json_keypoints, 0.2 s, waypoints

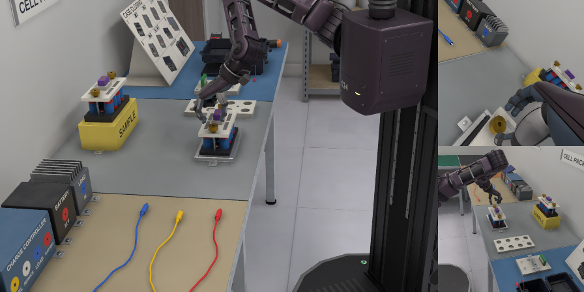R 432 -174 900, 0 0 -100, 93 -38 0, 34, tips 13 16 105, 20 63 105, 5 63 105, -8 33 55, -18 33 50. Base. Camera 868 1190 1562, -28 -84 -46, -94 34 -5
{"arm": {"points": [432.4, -173.5, 1020.4, 407.1, -163.6, 900.5, 457.2, -184.0, 900.4], "thumb": [12.8, 15.9, 104.5], "index": [20.2, 62.6, 105.0], "middle": [4.8, 62.7, 104.7], "ring": [-8.1, 33.3, 55.5], "little": [-18.0, 33.0, 50.4]}, "base": [0.0, 0.0, 0.000]}

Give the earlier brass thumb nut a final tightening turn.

{"arm": {"points": [433.8, -172.4, 1006.8, 408.5, -162.3, 886.8, 458.7, -182.9, 886.8], "thumb": [12.9, 16.0, 104.5], "index": [20.2, 62.5, 104.9], "middle": [4.7, 62.7, 104.7], "little": [-17.4, 33.2, 50.3]}}
